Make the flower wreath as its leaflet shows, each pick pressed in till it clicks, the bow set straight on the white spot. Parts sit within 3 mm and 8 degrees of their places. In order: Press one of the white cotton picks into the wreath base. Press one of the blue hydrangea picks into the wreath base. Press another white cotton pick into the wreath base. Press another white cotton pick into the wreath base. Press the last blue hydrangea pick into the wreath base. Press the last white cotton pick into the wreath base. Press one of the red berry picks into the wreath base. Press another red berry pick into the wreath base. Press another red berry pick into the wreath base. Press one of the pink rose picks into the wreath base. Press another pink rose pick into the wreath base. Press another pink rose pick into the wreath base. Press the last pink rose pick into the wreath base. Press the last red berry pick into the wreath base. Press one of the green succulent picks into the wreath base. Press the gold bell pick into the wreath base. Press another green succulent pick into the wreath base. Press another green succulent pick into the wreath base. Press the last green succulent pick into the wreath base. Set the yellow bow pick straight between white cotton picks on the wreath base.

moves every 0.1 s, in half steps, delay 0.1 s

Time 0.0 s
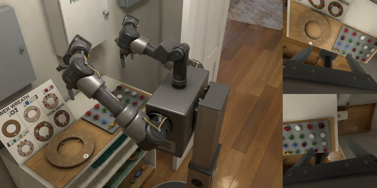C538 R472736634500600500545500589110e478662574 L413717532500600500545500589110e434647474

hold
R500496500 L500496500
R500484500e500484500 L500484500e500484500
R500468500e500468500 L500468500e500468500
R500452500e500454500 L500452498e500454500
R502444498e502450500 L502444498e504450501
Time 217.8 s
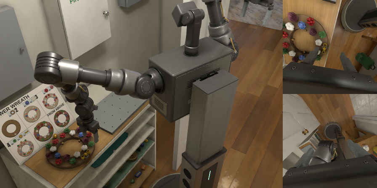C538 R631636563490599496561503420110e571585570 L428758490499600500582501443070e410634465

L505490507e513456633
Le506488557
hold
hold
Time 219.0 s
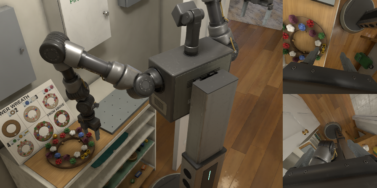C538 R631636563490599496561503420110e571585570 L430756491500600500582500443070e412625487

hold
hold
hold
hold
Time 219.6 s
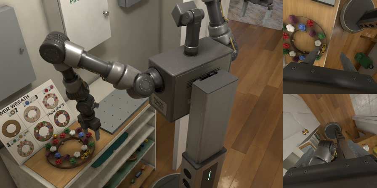C538 R631636563490599496561503420110e571585570 L430756491500600500582500443070e412625487

done
